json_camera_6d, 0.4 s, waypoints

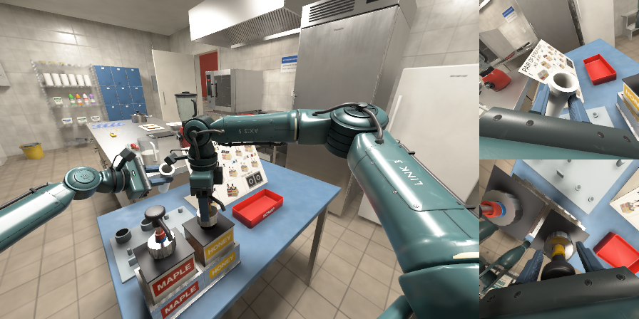R -87 128 465, 0 93 38, -4 -38 93, 64. L -238 48 565, 58 -3 81, 50 80 -34, 33. Base. Camera 496, 0 -93 -38
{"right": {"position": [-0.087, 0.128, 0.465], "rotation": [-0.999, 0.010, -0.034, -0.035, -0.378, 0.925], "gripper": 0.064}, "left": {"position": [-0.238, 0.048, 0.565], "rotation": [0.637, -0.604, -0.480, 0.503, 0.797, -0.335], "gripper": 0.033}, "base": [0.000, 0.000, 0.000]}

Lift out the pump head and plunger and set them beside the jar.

{"right": {"position": [-0.087, 0.101, 0.453], "rotation": [-0.810, -0.224, 0.541, 0.586, -0.306, 0.750], "gripper": 0.056}, "left": {"position": [-0.238, 0.048, 0.565], "rotation": [0.637, -0.604, -0.480, 0.503, 0.797, -0.335], "gripper": 0.000}, "base": [0.000, 0.000, 0.000]}
